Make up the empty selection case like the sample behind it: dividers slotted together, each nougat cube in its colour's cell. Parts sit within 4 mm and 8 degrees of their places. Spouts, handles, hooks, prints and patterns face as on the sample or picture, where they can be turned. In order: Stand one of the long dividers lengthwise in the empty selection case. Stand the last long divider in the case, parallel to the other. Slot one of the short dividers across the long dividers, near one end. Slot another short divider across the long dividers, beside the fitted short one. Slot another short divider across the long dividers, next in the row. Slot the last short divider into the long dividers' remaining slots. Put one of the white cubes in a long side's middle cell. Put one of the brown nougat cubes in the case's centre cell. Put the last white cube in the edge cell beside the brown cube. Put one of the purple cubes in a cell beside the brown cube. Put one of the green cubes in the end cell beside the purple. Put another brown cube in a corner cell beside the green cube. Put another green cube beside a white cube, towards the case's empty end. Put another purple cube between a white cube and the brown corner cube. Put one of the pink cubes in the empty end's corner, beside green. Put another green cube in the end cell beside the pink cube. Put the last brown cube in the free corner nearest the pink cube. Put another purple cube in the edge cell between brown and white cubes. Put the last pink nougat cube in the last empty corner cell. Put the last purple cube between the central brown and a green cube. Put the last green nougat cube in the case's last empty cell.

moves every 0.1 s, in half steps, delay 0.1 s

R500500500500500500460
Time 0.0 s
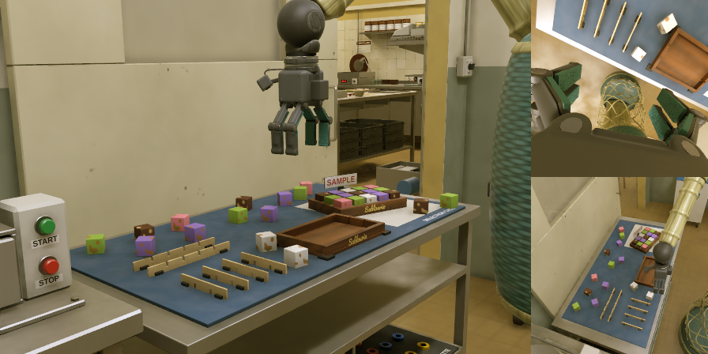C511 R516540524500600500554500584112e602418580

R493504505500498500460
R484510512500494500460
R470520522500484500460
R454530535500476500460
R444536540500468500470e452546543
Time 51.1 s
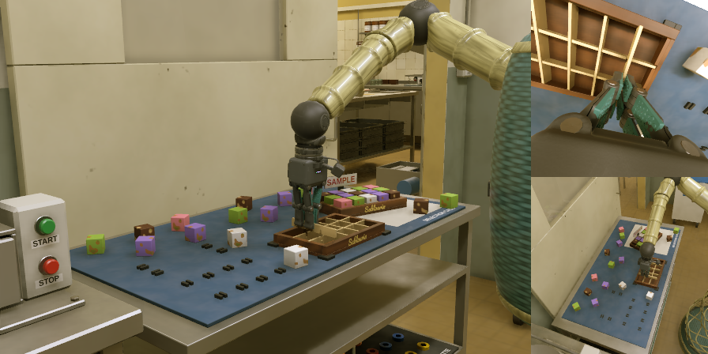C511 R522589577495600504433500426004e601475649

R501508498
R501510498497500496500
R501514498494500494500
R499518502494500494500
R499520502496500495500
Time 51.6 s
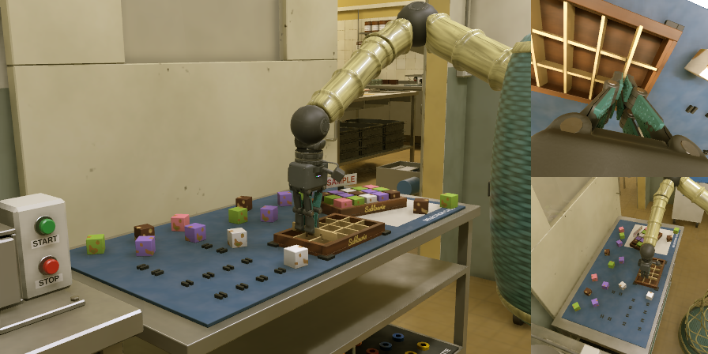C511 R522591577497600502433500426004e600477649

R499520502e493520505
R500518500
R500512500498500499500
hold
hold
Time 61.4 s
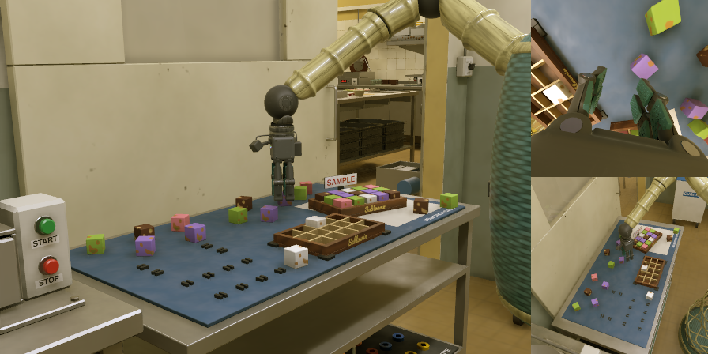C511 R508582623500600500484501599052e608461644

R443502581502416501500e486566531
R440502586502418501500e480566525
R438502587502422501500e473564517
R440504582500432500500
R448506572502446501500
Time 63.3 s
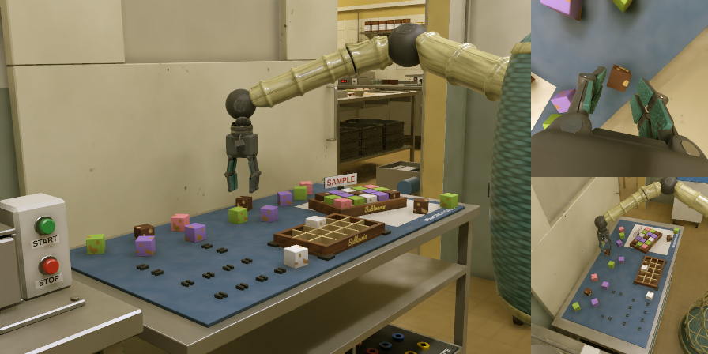C511 R482585661500600500405500532052e596489652

hold
R501508498500504500500
R504516497500508500500
R504526497500506500500e499514506
R501528498500504500500e497518505
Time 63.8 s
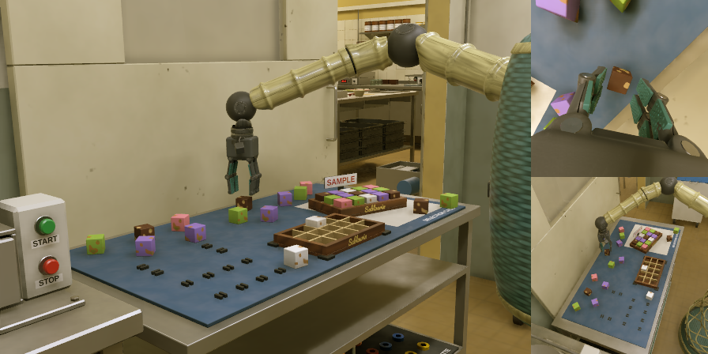C511 R482588661500600500406500535052e595490652

R501524498
R499514497
hold
R500500500
R500500500500500500483
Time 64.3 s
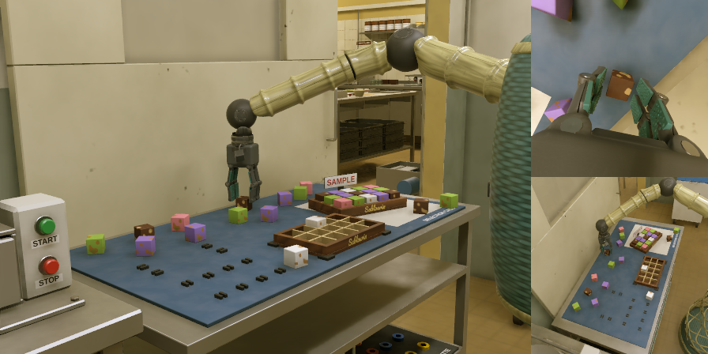C511 R482592661500600500407500536052e595493653

R500502500
hold
hold
hold
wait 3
R501486498500504500500
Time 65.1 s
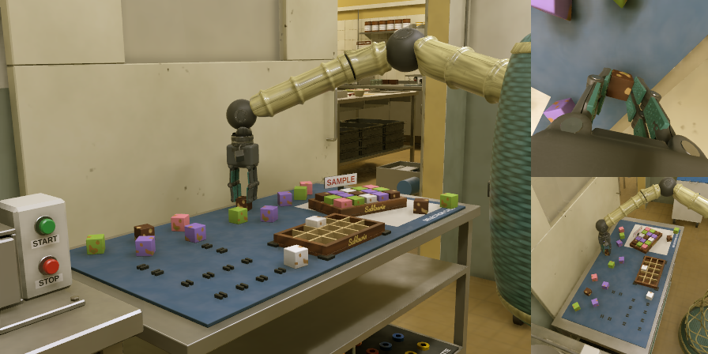C511 R482593661500600500407500536036e595493653

R504468493500510500500
R513444480500522500500
R527430462500534500500e531442496
R547434434500550500500e545430497
R564454410500566500500e550420491
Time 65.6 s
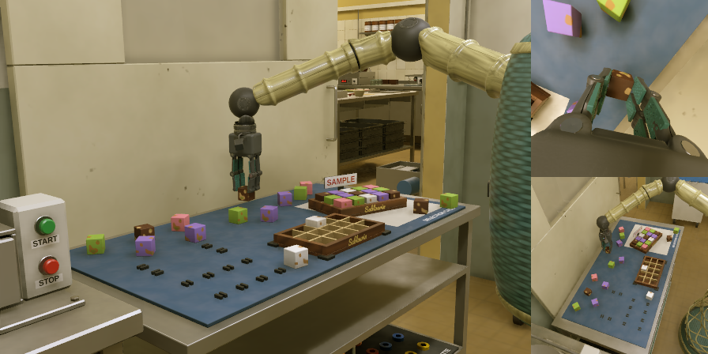C511 R485582657500600500414500551036e599484652

R572476400500574500500e545422483
R573490398498578499500e537426477
R572496400498582499500e528428469
R571498402498584499500e521426461
R573498398498584499500e514424453
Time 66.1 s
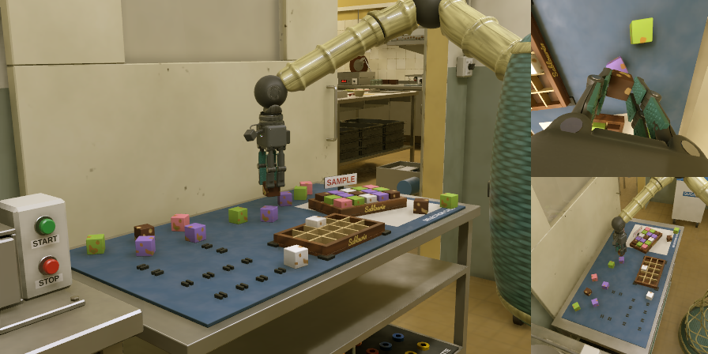C511 R504576631499600501467499594036e610463647

R573500394498584499500e509420441
R575500393498582499500e505420432
R575500393498576499500e503422422
R572502400498564499500e497430421
R564506410498550499500e494442426
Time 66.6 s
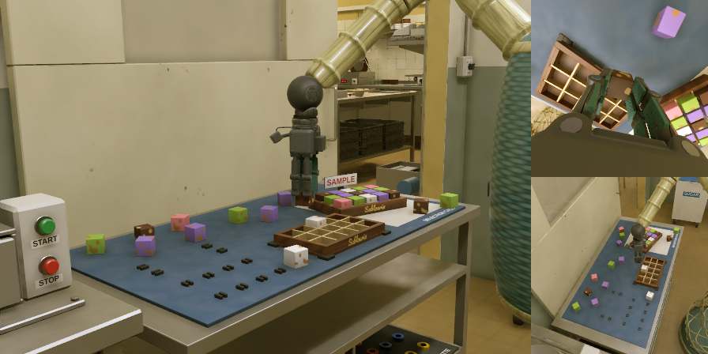C511 R525576603499600501542500591036e613440629

R549508429498534499500
R536512449498520499500
R521512470
R508510486499502497500
R500506496
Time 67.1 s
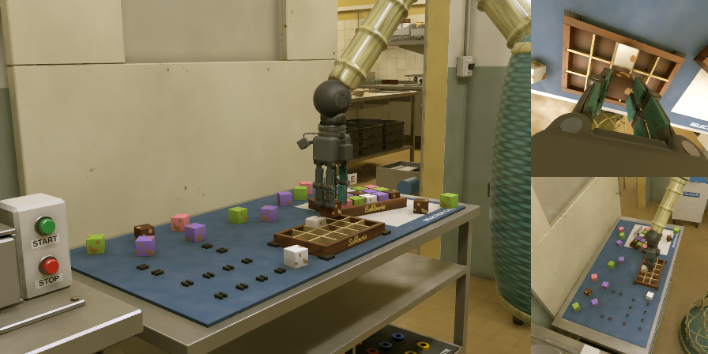C511 R537578586499600501566500575036e611430614

hold
hold
hold
hold
R498514499
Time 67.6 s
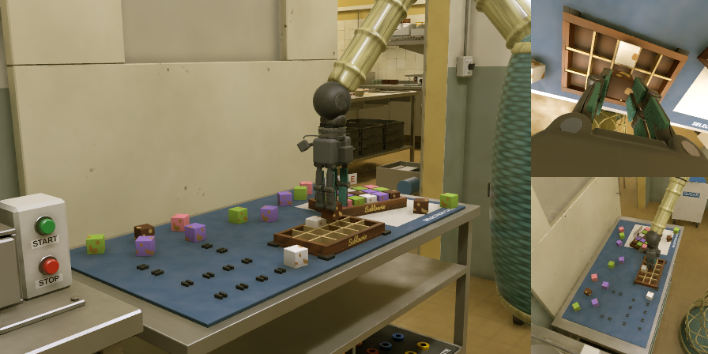C511 R537579585500600500566500575036e610430614

R497530501
R497542501e469518504
R500546500
R500536500
R500522500499500502516
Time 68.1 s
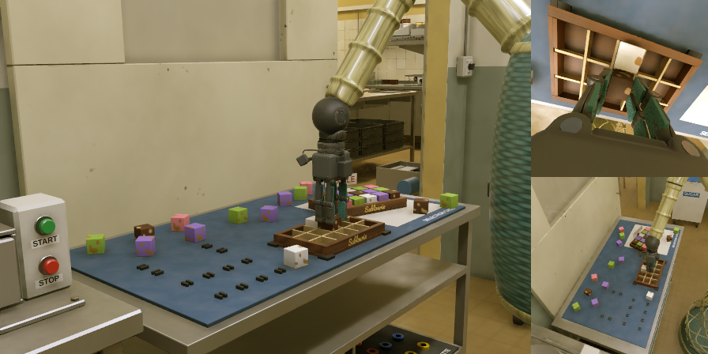C511 R537589586501600500566500575036e603434614

R500508500
hold
R500500500
hold
hold
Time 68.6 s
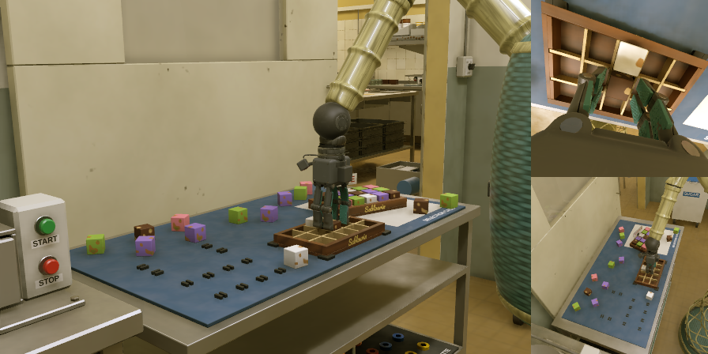C511 R537591586500600500566500575052e601435613

hold
R501488498
R497474494
R485464469500502500500
R471462444500504500500e488484467
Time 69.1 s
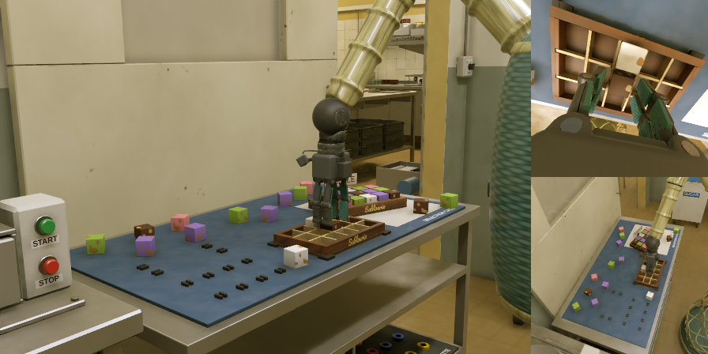C511 R536587584500600500567501574052e603433613

R457472416501508498500e465488447
R447486399500510500500e446496432
R446496394500512500500e439500424
R447500397500512500500e440504425
R450504403499510502500e444510431
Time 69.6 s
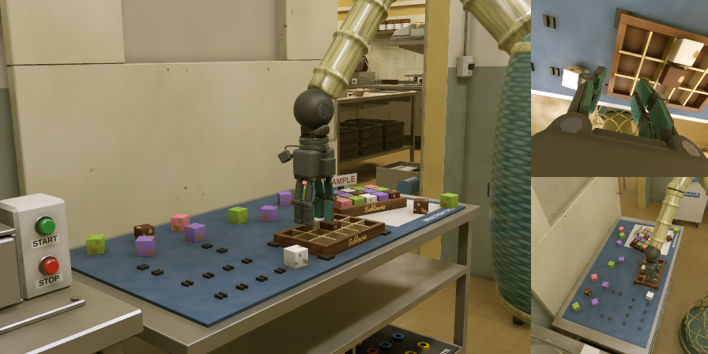C511 R524582560500600501573499568052e593431597

R458508414497508501500
R468510437
R479512459499502502500
R489510478
R496508491
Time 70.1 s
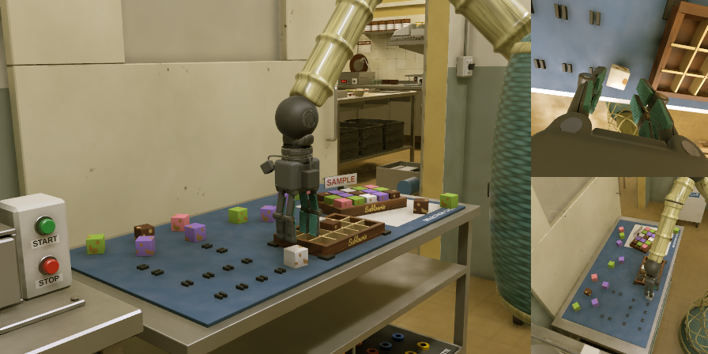C511 R515585542500600500576500564052e581433582

R498504499
hold
R500500500
hold
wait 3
R499508502500502500500
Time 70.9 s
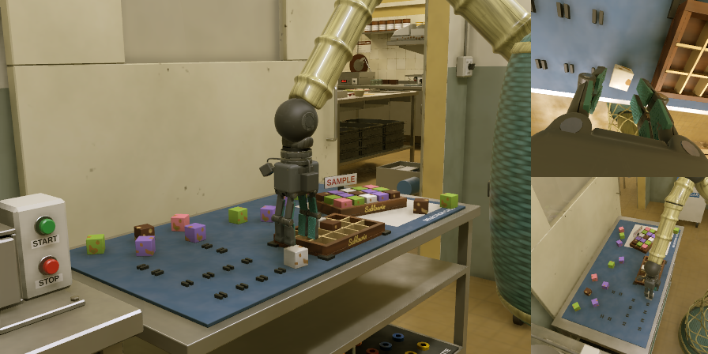C511 R515585541500600500576500564052e579434581

R499518502
R499526502500502500500
R499528502
R500522500e485512499
R500514500
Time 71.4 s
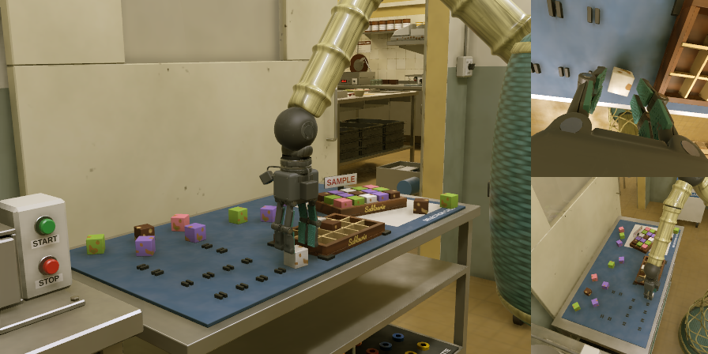C511 R514591542500600500577500563052e576436579

hold
hold
R501500498500500500483
hold
hold
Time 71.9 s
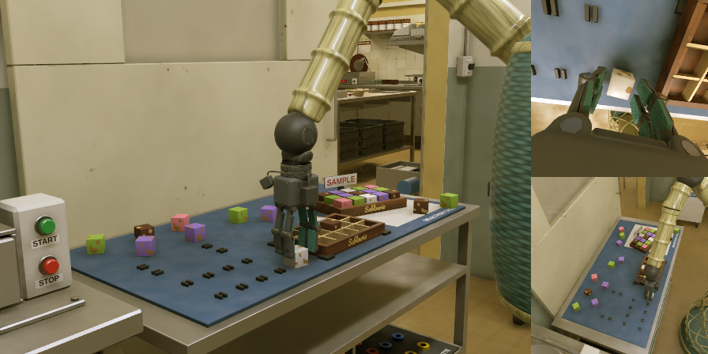C511 R514592542500600500577500563046e575437579

hold
hold
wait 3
R500486500
R503470504
R516448517500496500500
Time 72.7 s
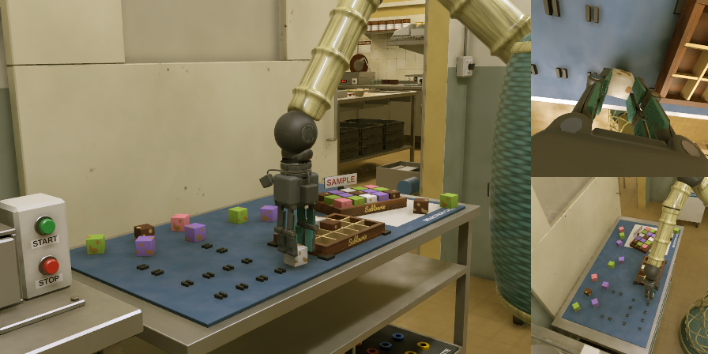C511 R514590542500600500577500563036e576437579

R530432532500494500500e564464546
R551438557500492500500e580464563
R568456577500490500500e587470571
R578476587501488498500e584478572
R579492590501488498500e579486569
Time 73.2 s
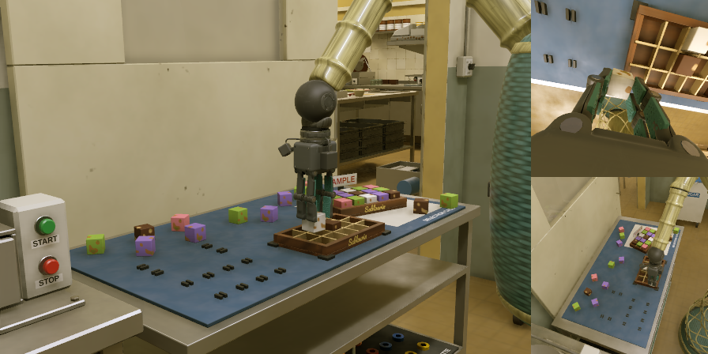C511 R527576556499600500573501569036e594428592

R575502585501490498500e569492562
R567508574501492498500
R551512557501494498500
R534512539501496498500
R518512521
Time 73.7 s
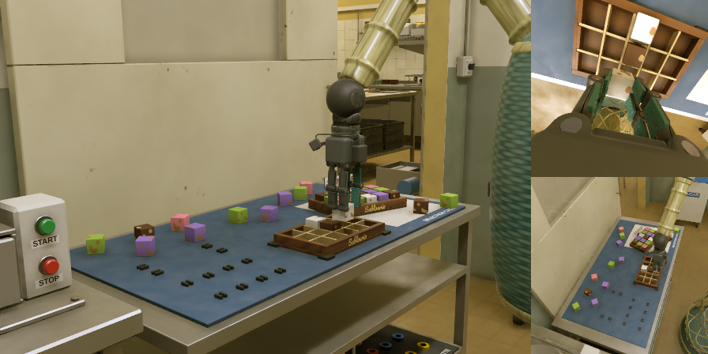C511 R544578576500600499567501574036e611426608

R507510508
hold
hold
hold
R500500500
hold
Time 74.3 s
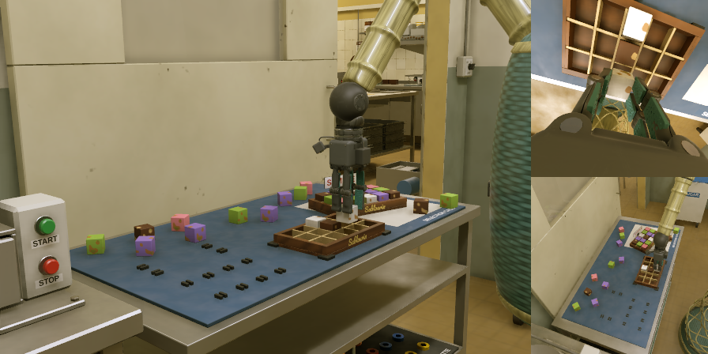C511 R546579578500600500567500575036e612426609

hold
hold
R498514499
R496528500e473512499
R497542501e463516496
R500546500e460516490
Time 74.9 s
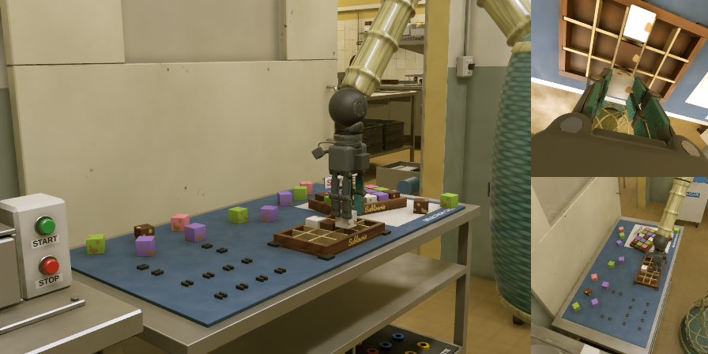C511 R545583578500600500566500575036e609427609

R500536500e467512489
R500520500500500500516e480506491
R500510500e491502495
Re496500498
hold
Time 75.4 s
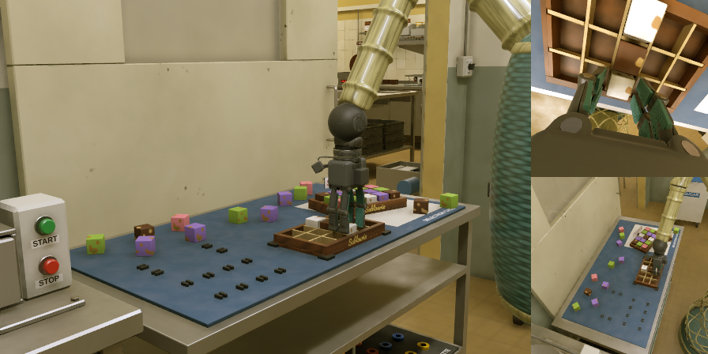C511 R545591578501600500566500575052e601430607

hold
hold
R500486500
R496472500500502500500e525490509
R470464502499514502500e518496509
R437466507500526500500e497502501
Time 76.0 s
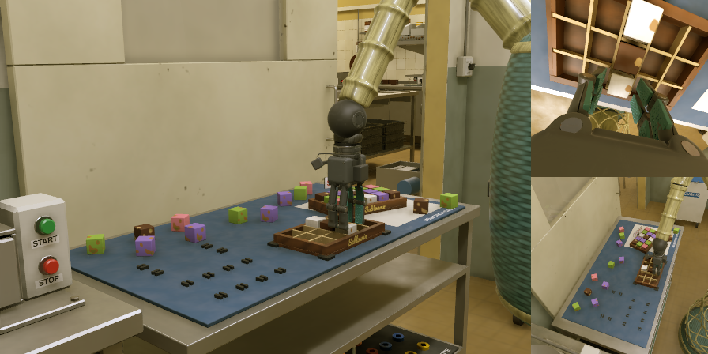C511 R545588578500600500567500574052e604429607

R406476511500540500500e468512487
R387486512500552500500e447518476
R380492513500562500500e435522465
R377498514502568501500e428526457
R377500514501572503500
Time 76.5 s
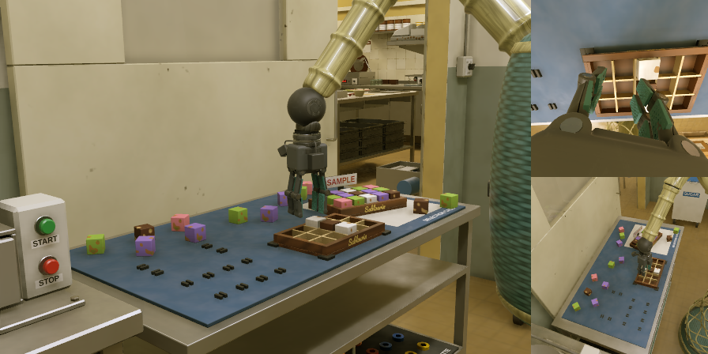C511 R519582581501600500591500541052e594433603

R377500514501574503500
R378498516501574503500
R379500515501572503500e427544450
R378502516501568503500e428552457
R381502515501562503500e430556458
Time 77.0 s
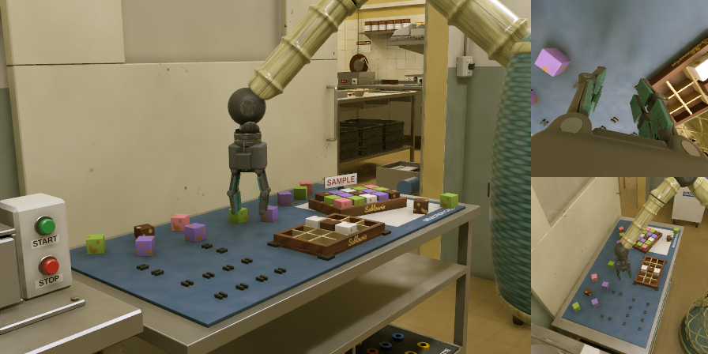C511 R486582585501600500596499473052e574443589

R391504512501550503500e436558463
R407506509501538503500e444558472
R431510511502524501500e459550483
R452514509502512501500
R475512505
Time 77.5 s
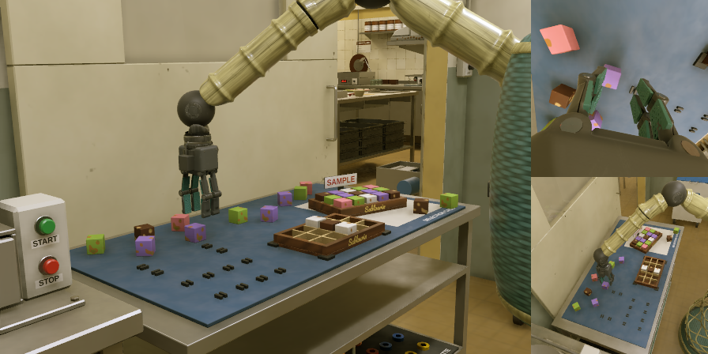C511 R458583587501600500576499435052e558458581

R490508502
R499504502
hold
hold
R500500500
